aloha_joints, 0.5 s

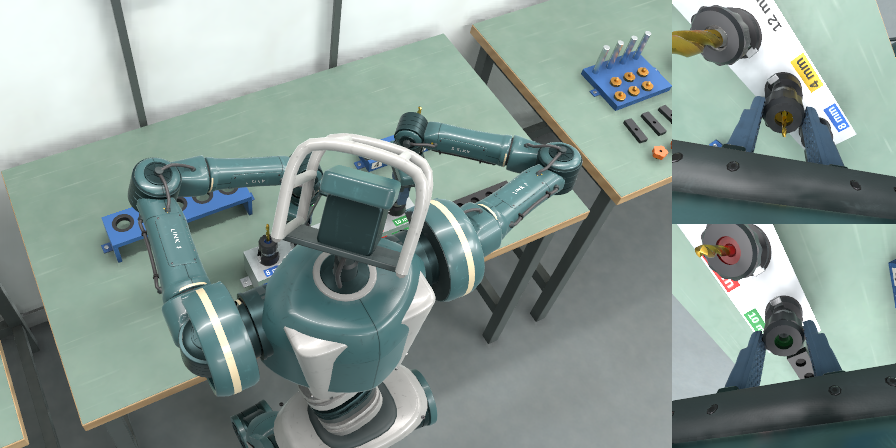R joints 76 79 -83 125 -96 86 -29, 347 -326 939, -1 0 -100, 97 -25 0, 41. L joints 98 0 -105 99 -84 75 -42, 344 -79 940, 0 0 -100, -65 76 0, 40. Torso joints 414. Base. Camera -484 335 2307, 49 -29 -82, -44 -89 6
[1.707, 0.004, -1.825, 1.722, -1.471, 1.302, -0.740, 0.36, 1.322, 1.375, -1.453, 2.188, -1.682, 1.502, -0.506, 0.37, 0.414, 0.000, 0.000, 0.000]

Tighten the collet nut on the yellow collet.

[1.670, 0.014, -1.792, 1.725, -1.506, 1.338, -1.851, 0.27, 1.291, 1.376, -1.421, 2.187, -1.683, 1.500, 0.603, 0.29, 0.414, 0.000, 0.000, 0.000]
